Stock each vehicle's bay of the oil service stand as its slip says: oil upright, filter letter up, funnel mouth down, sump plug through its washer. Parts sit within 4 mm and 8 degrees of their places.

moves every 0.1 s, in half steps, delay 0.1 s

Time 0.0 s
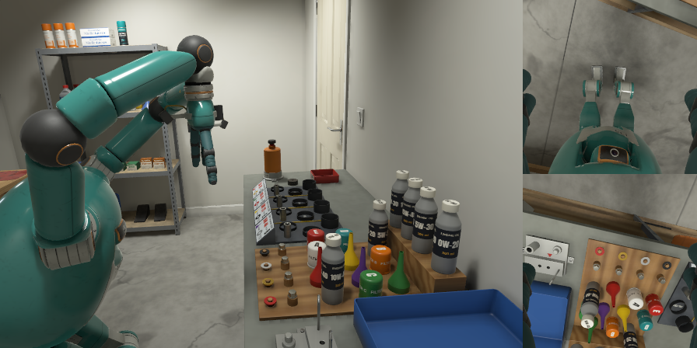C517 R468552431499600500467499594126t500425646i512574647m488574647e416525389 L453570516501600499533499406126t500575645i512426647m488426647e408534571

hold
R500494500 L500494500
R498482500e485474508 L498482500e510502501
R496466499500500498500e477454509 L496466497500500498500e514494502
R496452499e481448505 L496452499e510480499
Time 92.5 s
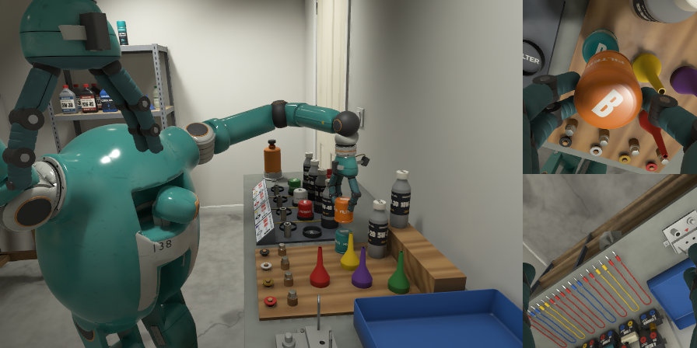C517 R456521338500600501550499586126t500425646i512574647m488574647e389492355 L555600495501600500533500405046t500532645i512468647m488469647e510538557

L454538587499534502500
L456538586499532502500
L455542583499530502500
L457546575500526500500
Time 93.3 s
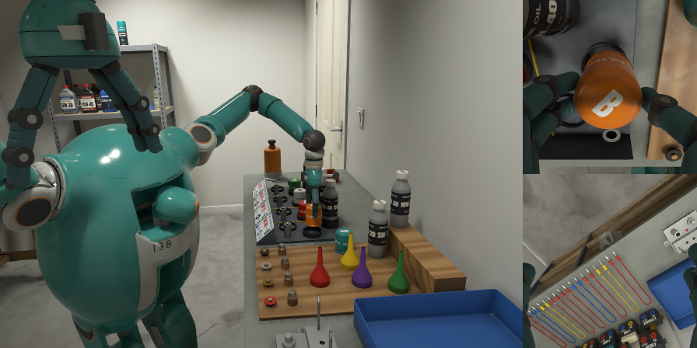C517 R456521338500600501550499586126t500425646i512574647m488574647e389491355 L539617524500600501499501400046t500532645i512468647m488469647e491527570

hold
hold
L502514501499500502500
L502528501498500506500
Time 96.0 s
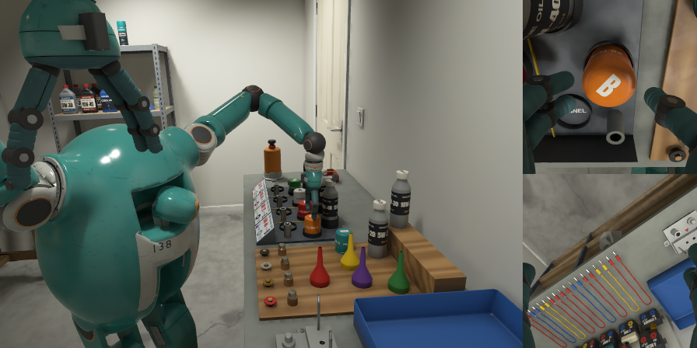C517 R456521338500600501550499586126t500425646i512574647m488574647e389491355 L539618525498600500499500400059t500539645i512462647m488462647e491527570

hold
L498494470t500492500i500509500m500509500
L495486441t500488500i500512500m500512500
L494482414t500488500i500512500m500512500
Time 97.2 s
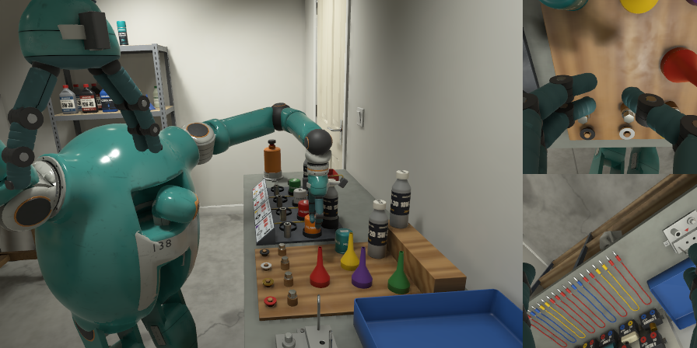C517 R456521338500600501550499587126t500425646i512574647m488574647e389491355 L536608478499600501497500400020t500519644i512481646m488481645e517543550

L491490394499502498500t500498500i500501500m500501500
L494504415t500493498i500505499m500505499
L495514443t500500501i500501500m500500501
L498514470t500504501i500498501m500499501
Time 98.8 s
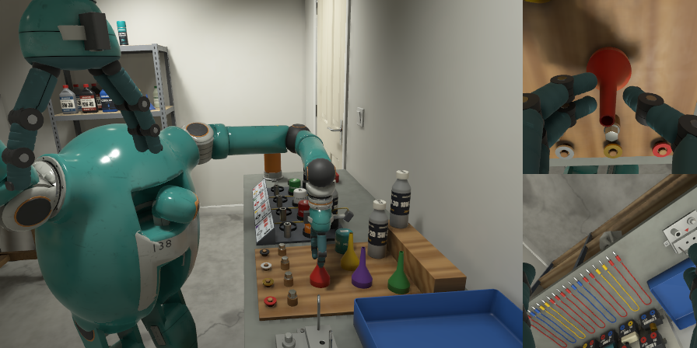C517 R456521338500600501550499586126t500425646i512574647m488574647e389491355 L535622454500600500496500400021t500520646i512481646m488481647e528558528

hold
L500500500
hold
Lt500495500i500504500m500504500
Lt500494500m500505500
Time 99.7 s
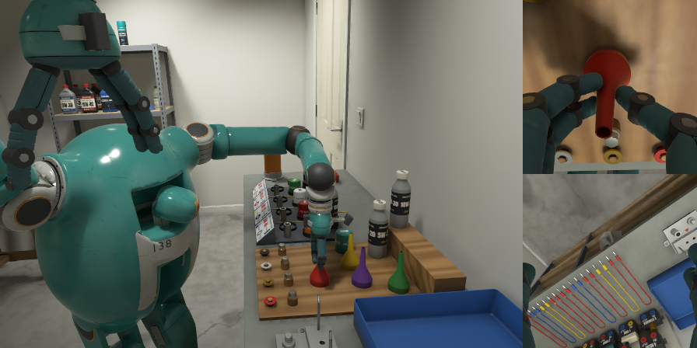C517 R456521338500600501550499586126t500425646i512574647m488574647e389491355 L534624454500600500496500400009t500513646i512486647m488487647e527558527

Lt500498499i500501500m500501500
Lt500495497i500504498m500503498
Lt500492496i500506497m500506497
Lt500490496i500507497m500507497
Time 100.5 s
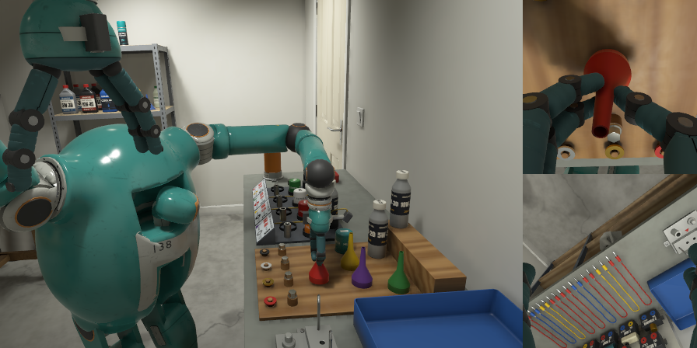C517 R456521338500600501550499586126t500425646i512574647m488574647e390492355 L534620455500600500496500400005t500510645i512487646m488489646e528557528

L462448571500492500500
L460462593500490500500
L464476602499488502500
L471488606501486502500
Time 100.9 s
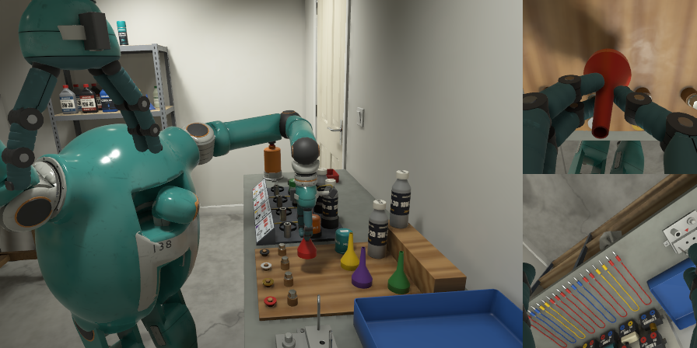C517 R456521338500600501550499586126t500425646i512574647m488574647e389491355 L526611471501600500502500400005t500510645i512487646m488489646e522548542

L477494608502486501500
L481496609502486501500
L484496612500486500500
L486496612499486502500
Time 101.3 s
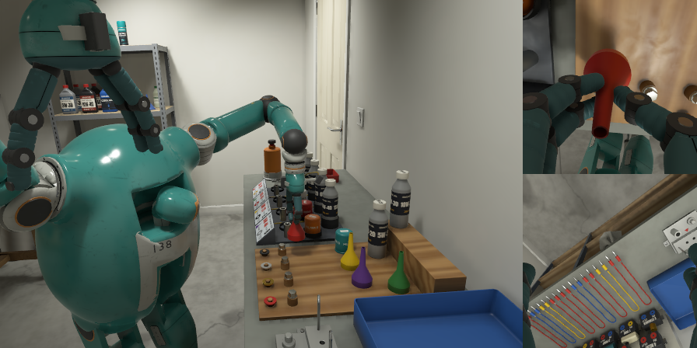C517 R456521338500600501550499586126t500425646i512574647m488574647e389492355 L521609494501600500513500401005t500510645i512487646m488489646e505536562

L489496611502486501500
L491496611502486501500e397436530
L493496610500486500500e399446520
L494494612500486500500
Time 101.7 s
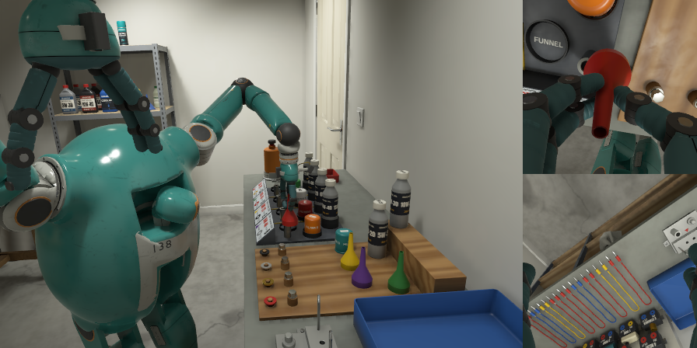C517 R456521338500600501550499586126t500425646i512574647m488574647e389491355 L519609517500600500523500403005t500510645i512487646m488489646e482521572

L494496612502486501500
L494496612502486501500
L494496612502486501500
L496496613502486501500e448488500
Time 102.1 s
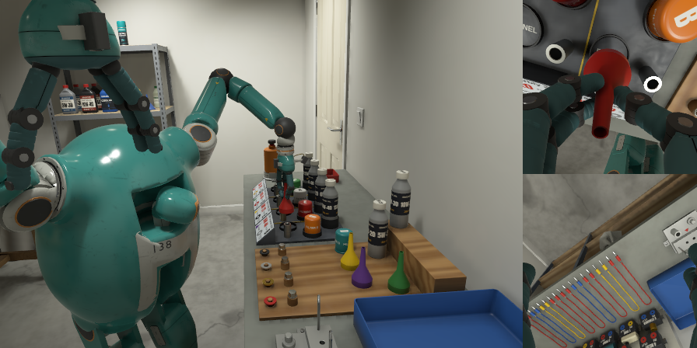C517 R456521338500600501550499586126t500425646i512574647m488574647e389492355 L518608541500600500533500406005t500510645i512487646m488489646e464512573

L497496611500486500500e460496504
L497496611500486500500e468498504
L496496613502486501500e476500504
L497498609502488501500e487506503
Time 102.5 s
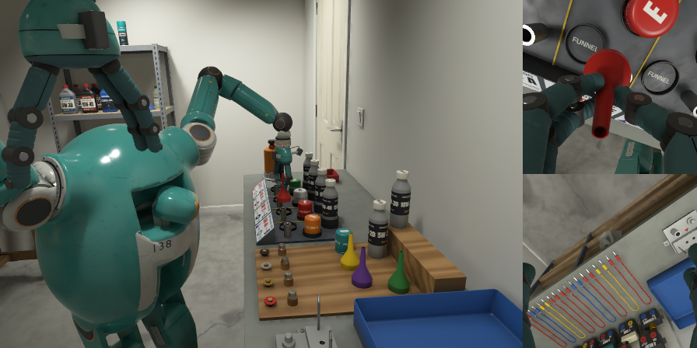C517 R456521338500600501550499587126t500425646i512574647m488574647e389491355 L517607568500600500544500410005t500510645i512487646m488489646e454510574

L497496609502486501500e493510504
L497494609502486501500e498512508
L497494611500486500500
L497496611500486500500
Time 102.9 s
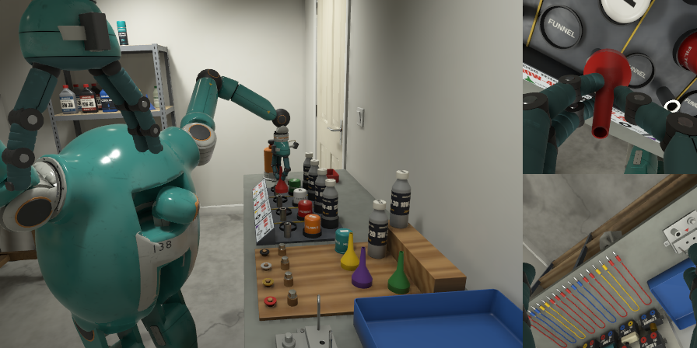C517 R456521338500600501550499586126t500425646i512574647m488574647e389492355 L517606589500600500552500415005t500510645i512487646m488489646e453512575

L495498609502486501500
L495496609502486501500
L495496611502486501500
L494500612502486501500e538542514
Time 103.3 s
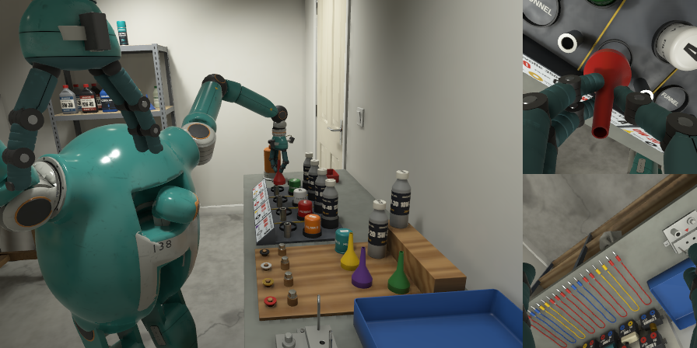C517 R456521338500600501550499586126t500425646i512574647m488574647e389491355 L516605613500600500561500421005t500510645i512487646m488489646e457516577

L495506604502486501500
L496508578
L498510547502496499500
L497512528502496499500
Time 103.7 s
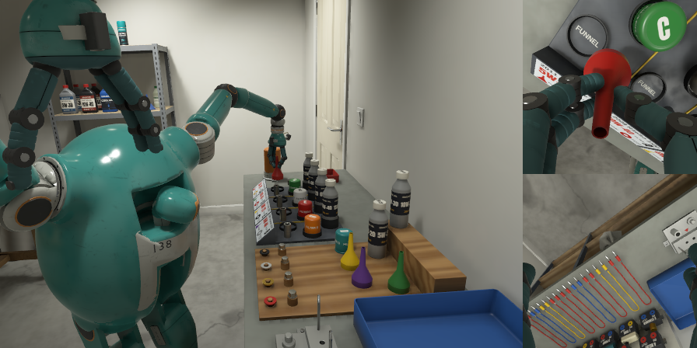C517 R456521338500600501550499586126t500425646i512574647m488574647e389491355 L514607632500600500566500425005t500510645i512487646m488489646e466525579

L497512526
L498512529
L500510529502498501500e515534506
L499510527e501548513
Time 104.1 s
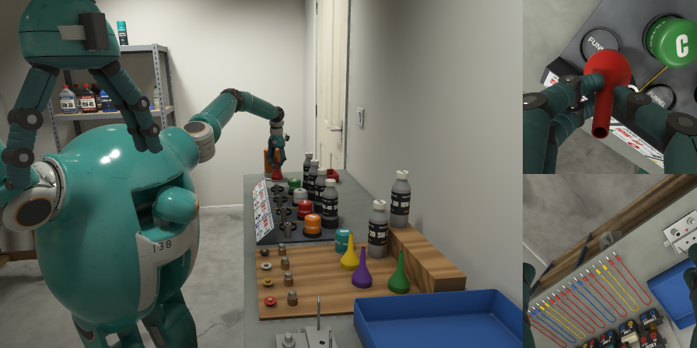C517 R456521338500600501550499586126t500425646i512574647m488574647e389491355 L514610637500600500568500426005t500510645i512487646m488489646e471529580

L498514522e488558513
L498524516501498498500e487562511
L499530510e494556509
L498528508e501542502
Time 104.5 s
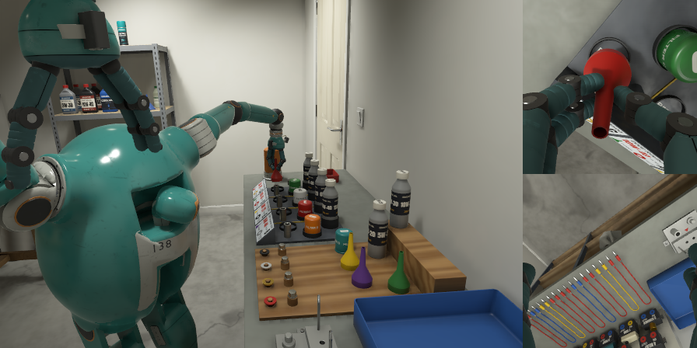C517 R456521338500600501550499587126t500425646i512574647m488574647e389491355 L513614641500600500569500427005t500510645i512487646m488489646e469541582

Le504522501
L500504500
hold
hold
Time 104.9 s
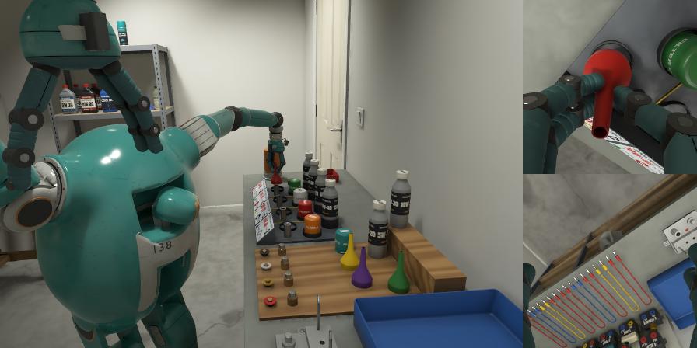C517 R456521338500600501550499586126t500425646i512574647m488574647e389492355 L513617642501600500569500427005t500510645i512487646m488489646e469546582

L505510497503500503500
L510522494505500505500
L508528494
L502530499
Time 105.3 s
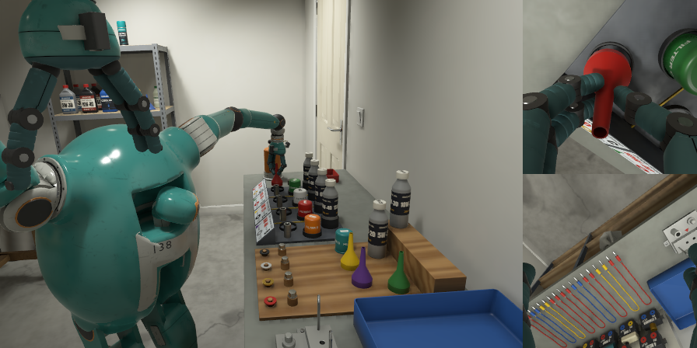C517 R456521338500600501550499586126t500425646i512574647m488574647e389492355 L515620641498600503568503427005t500510645i512487646m488489646e470547582

L498526499
L500518500
L500510500
hold
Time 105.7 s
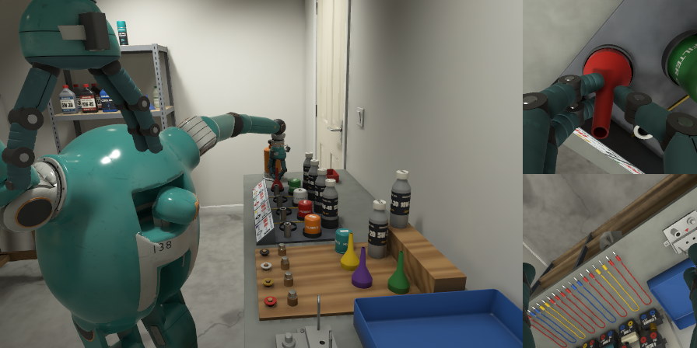C517 R456521338500600501550499586126t500425646i512574647m488574647e389492355 L515625641498600502568503427005t500510645i512487646m488489646e470552582

hold
hold
Lt500496499i500504499m500504499
Lt500499500i500501500m500501500
Lt500501500i500498500m500498500
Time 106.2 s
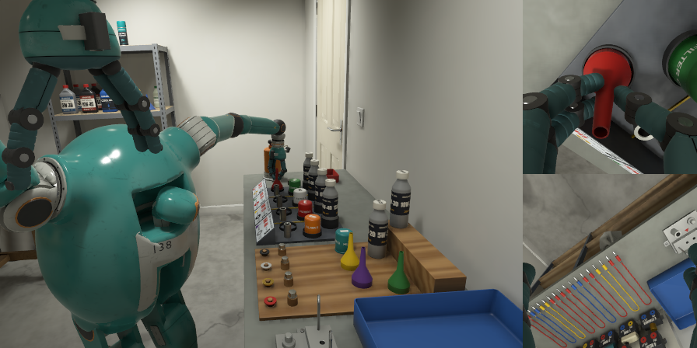C517 R456521338500600501550499586126t500425646i512574647m488574647e389492355 L515625641498600502568503427006t500511646i512487646m488489647e470553582

Lt500503500i500497500m500497500
Lt500504499i500496499m500496499
Lt500508500i500494500m500493500
Lm500495500
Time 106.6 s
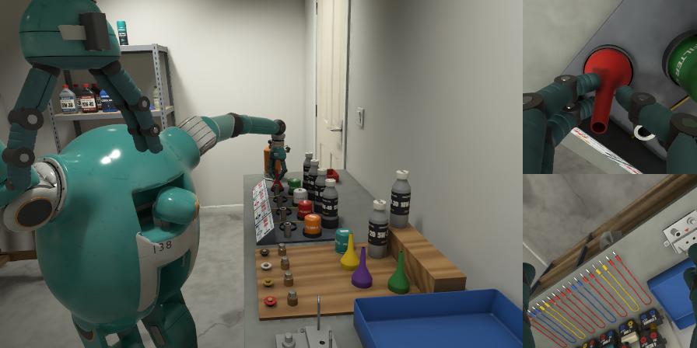C517 R456521338500600501550499586126t500425646i512574647m488574647e389492355 L515625641498600502568503427013t500514646i512483646m488485646e470553582

Lt500504500i500499500
hold
Li500501500
L500486500e495502503
L500460500e490494506
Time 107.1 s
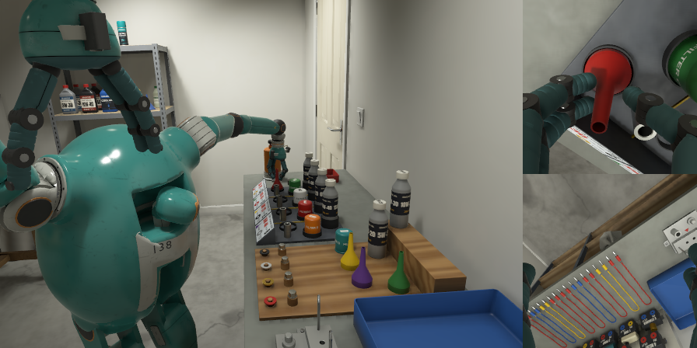C517 R456521338500600501550499586126t500425646i512574647m488574647e389492355 L515625641498600502568503427021t500520646i512481646m488481647e470553582

L501442498
L501436498
L506442485
L514458464
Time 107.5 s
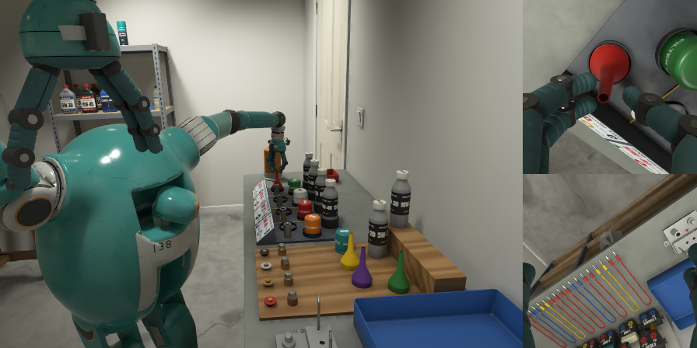C517 R456521338500600501550499586126t500425646i512574647m488574647e389491355 L514615641498600503568503427021t500520646i512481646m488481647e467549583

L518474443499504502500
L523484421500508500500
L527490408498510499500e462476502
L530494398498512499500e473460499
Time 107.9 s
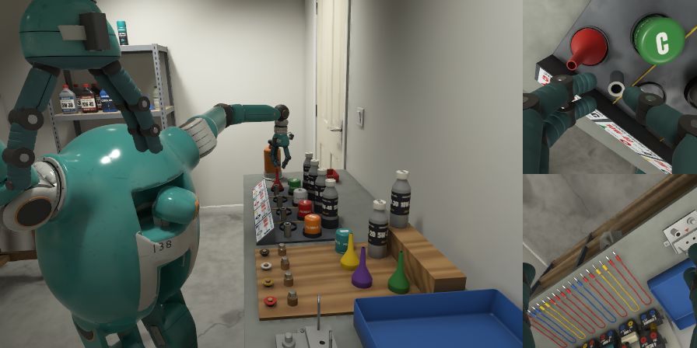C517 R456521338500600501550499586126t500425646i512574647m488574647e389491355 L518607630498600503566504425021t500520646i512481646m488481647e459543584

L529498392498514499500e487452494
L527502391498514499500e493464494
L525504391498514501500e499482496
L525500391498514499500e502492499
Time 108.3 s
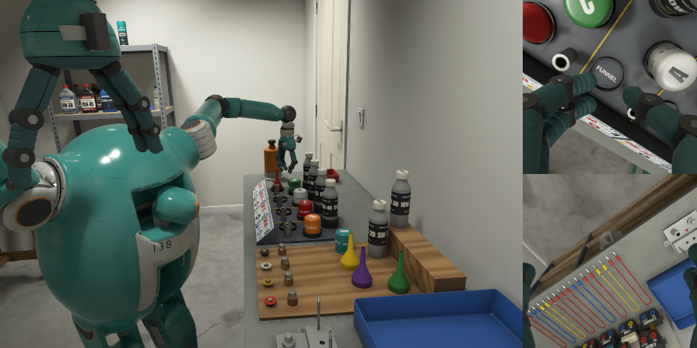C517 R456522338499600501550499586126t500425646i512574647m488574647e390492355 L524606607498600503559504419021t500520646i512481646m488481647e455535583

L523500392498514499500e508496500
L523500392498512499500e517496498
L523500390498512499500e524496496
L522500390498514499500e533496494
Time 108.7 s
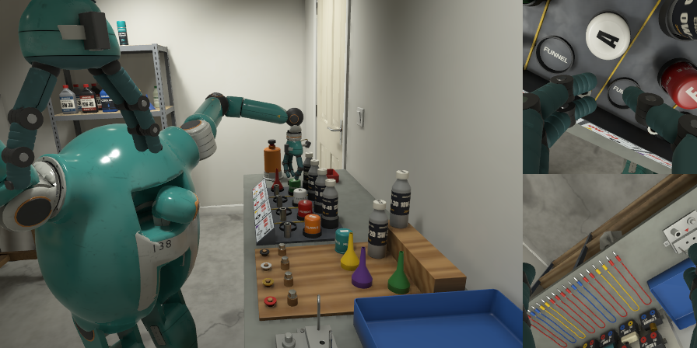C517 R456521338500600501550499587126t500425646i512574647m488574647e389491355 L529606584499600503551503414021t500520646i512481646m488481647e457533583

L523500392498514499500e539496494
L523498392498514499500e546496492
L523500390498514499500e555496488
L523500390498512499500
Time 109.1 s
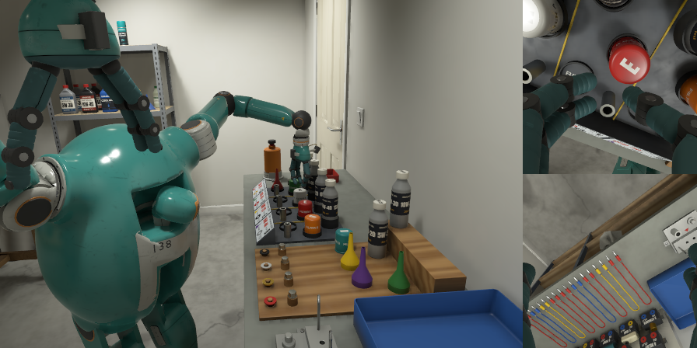C517 R456521338500600501550499587126t500425646i512574647m488574647e390492355 L534606558499600503541503409021t500520646i512481646m488481647e468532581

L523500390498512499500
L523502392498514501500
L523500390498514499500
L525500391498514499500
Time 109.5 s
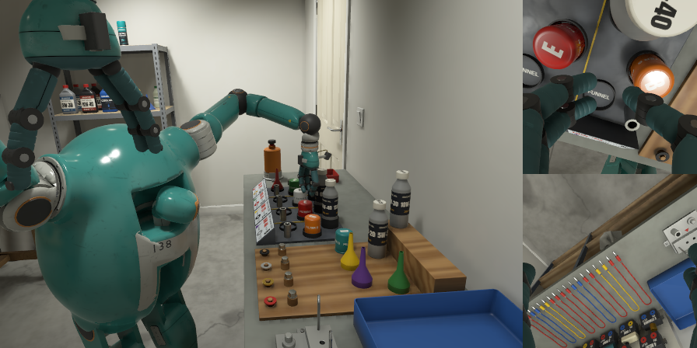C517 R456521338500600501550499586126t500425646i512574647m488574647e389491355 L539606537499600502533502406021t500520646i512481646m488481647e480530577

L527500393498514499500
L529500392498514499500
L531500392500512500500
L531500392500512500500
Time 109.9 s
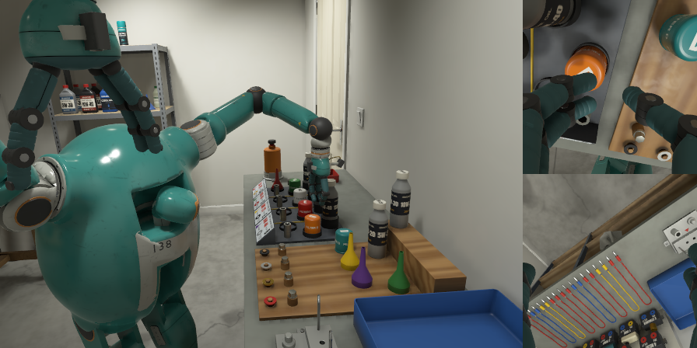C517 R456521338500600501550499586126t500425646i512574647m488574647e389491355 L545606514500600502523502403021t500520646i512481646m488481647e497529567

L533500395498514499500e570490426
L536500396498514499500
L543498396498514499500
L544500398498512499500
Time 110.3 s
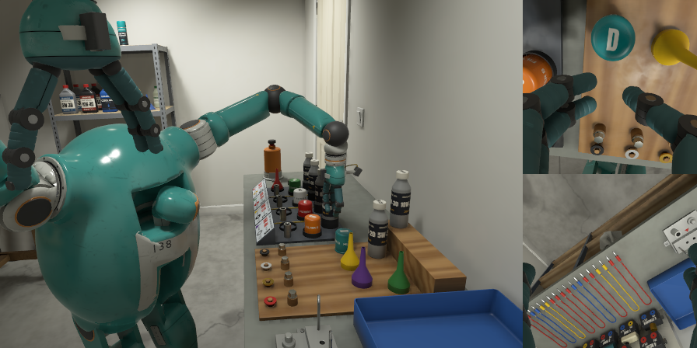C517 R456521338500600501550499586126t500425646i512574647m488574647e389491355 L552605491500600501513501401021t500520646i512481646m488481647e513527550

L547500401498512499500
L551500404498514499500
L557500406500514500500e536508398
L560500408500514500500
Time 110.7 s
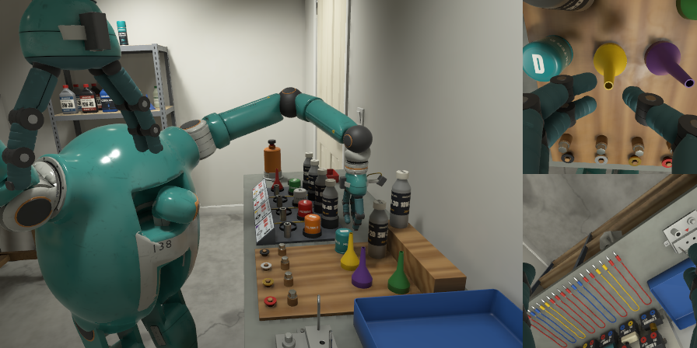C517 R456521338500600501550499586126t500425646i512574647m488574647e389491355 L562605470500600501504501400021t500520646i512481646m488481647e524529530

L567500413499514498500
L573504420499512498500
L568508433498510499500
L555514451
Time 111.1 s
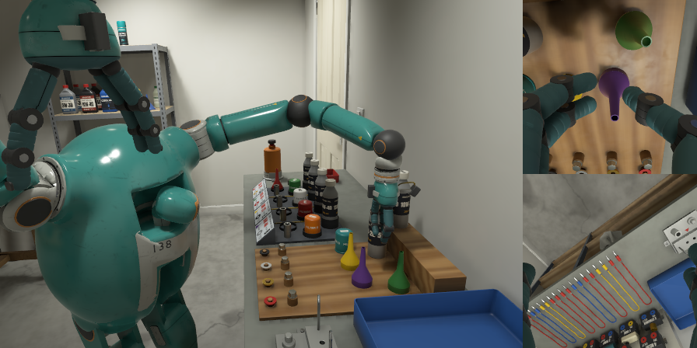C517 R456521338500600501550499586126t500425646i512574647m488574647e389491355 L576605451500600501493501400021t500520646i512481646m488481647e529534506

L536514473
hold
hold
L501498502501500498500
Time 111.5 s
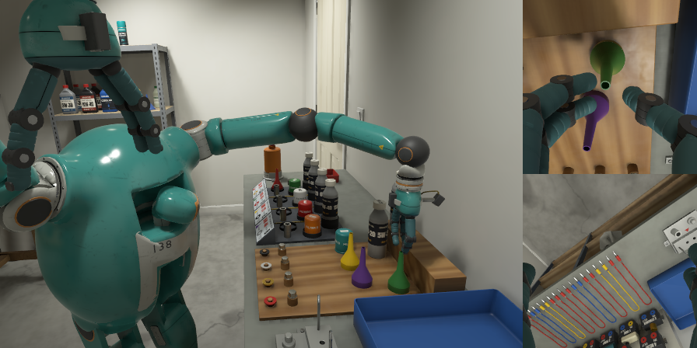C517 R456521338500600501550499586126t500425646i512574647m488574647e389491355 L584607443499600500491500400021t500520646i512481646m488481647e530541493

hold
hold
L500516500
L499532502
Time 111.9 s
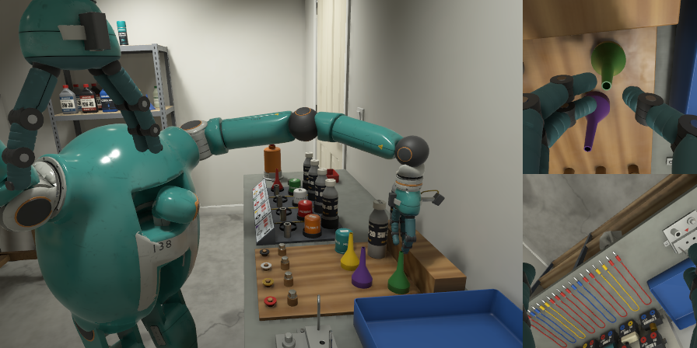C517 R456521338500600501550499586126t500425646i512574647m488574647e389491355 L584607444500600500491500400021t500520646i512481646m488481647e530540493

L499546502
L500546500
L500544500
L500540500
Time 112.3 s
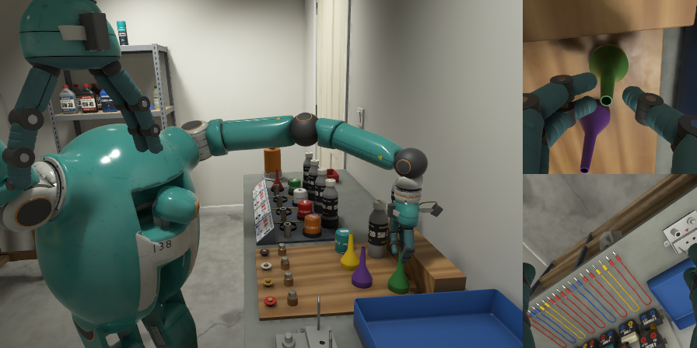C517 R456521338500600501550499586126t500425646i512574647m488574647e389491355 L584617444500600500491500400021t500520646i512481646m488481647e530546493

L499534502
L500524500
L500514500
hold
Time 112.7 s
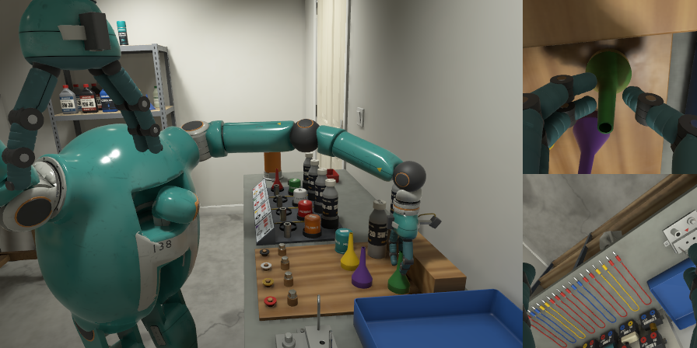C517 R456521338500600501550499586126t500425646i512574647m488574647e389491355 L584623444500600500491500400021t500520646i512481646m488481647e530549492

hold
hold
Lt500495500i500504500m500505500
hold
Lt500495500i500505500m500505500
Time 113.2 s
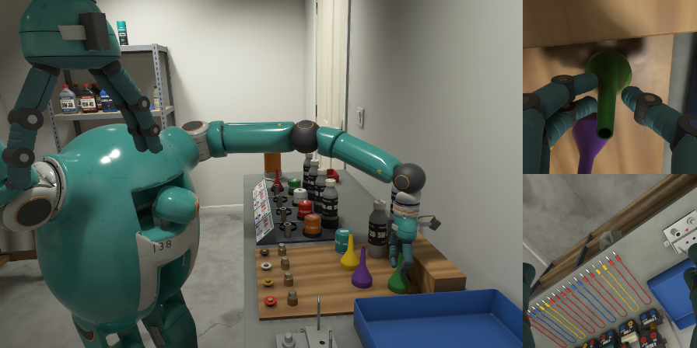C517 R456521338500600501550499586126t500425646i512574647m488574647e389491355 L584623444500600500491500400017t500517646i512483646m488483647e530549492

Lt500495500i500505500m500505500
Lt500495500i500505500m500505500
Lt500495500i500505500m500505500
Lt500499500i500501500m500501500
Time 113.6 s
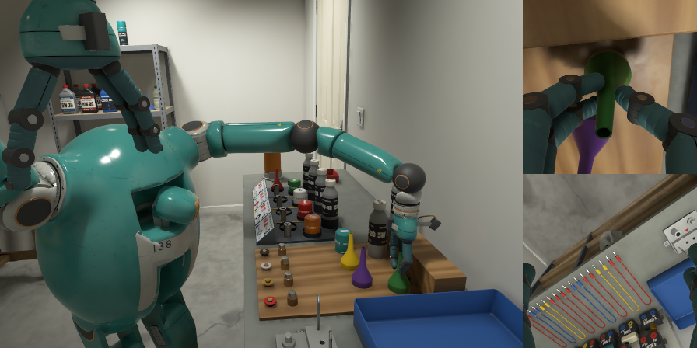C517 R456521338500600501550499586126t500425646i512574647m488574647e389491355 L584623444500600500491500400007t500512646i512488647m488488647e530549492

Lt500496498i500502499m500503499
Lt500492496i500505497m500506497
Lt500490496i500506497m500507497
L500486500t500491496
L499458502i500506498m500507497
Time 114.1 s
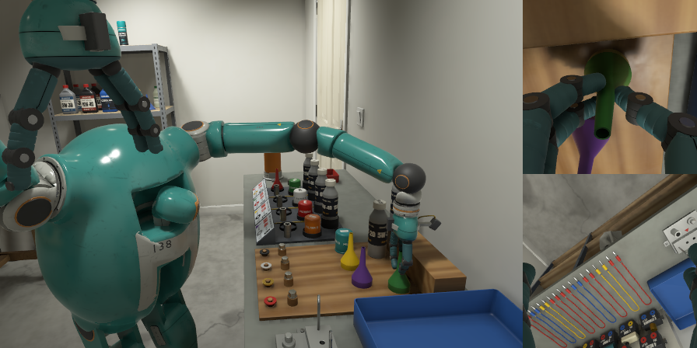C517 R456521338500600501550499586126t500425646i512574647m488574647e389491355 L585623444500600500491500400005t500511645i512488646m488489647e530549492

L498428508
L494408515
L487402532500498500500
L478408550500496500500e492432566
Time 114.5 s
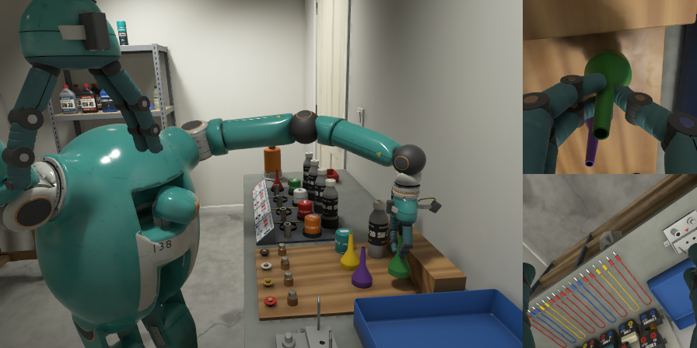C517 R456521338500600501550499586126t500425646i512574647m488574647e389491355 L584610446501600500491500400005t500511645i512489646m488489647e530541496

L471426571502492501500
L464448588502488501500
L457472596499488502500
L456492600499488502500
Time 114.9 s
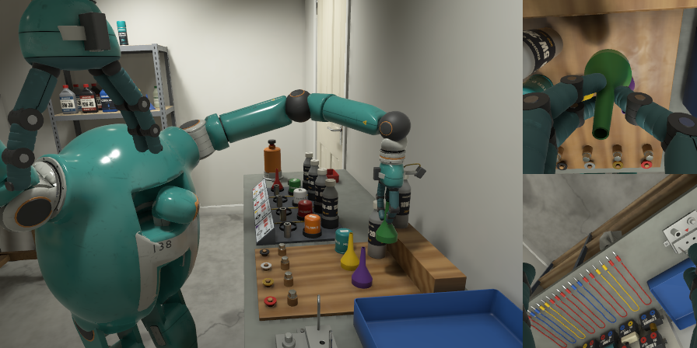C517 R456521338500600501550499586126t500425646i512574647m488574647e389491355 L578594460501600501497501400005t500511645i512489646m488489647e527528514

L454504600500486500500
L454508600500486500500
L454508600499488502500
L452510601501486502500
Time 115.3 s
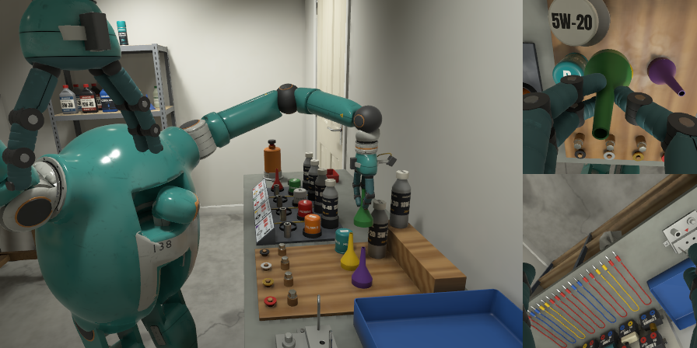C517 R456521338500600501550499586126t500425646i512574647m488574647e389492355 L568594481501600500506500400005t500511645i512489646m488489647e520526537

L453510599502486501500
L454510601500486500500
L454510601499488502500
L454510600501488502500
